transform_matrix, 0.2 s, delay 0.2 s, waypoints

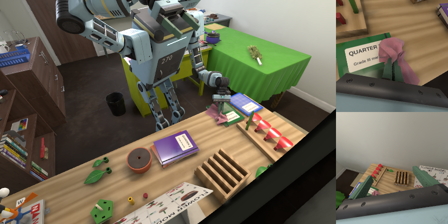R 456 -281 628, 86 12 -50, 17 -98 6, 110. L 507 55 35, 41 -49 -77, -76 -65 1, 4. Base. Camera 819 -727 796, -53 49 -69, 71 71 -4
right matrix: 0.481 0.170 0.860 0.456 0.138 -0.983 0.117 -0.281 0.866 0.062 -0.496 0.628; gripper: 0.110
left matrix: 0.504 -0.762 0.407 0.507 -0.587 -0.647 -0.486 0.055 0.634 0.006 -0.774 0.035; gripper: 0.004
base: 0.000 0.000 0.000

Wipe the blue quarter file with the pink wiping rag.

right matrix: 0.481 0.171 0.860 0.458 0.138 -0.983 0.118 -0.281 0.866 0.062 -0.497 0.627
left matrix: 0.497 -0.752 0.433 0.538 -0.566 -0.660 -0.494 0.157 0.657 0.001 -0.754 0.035; gripper: 0.000
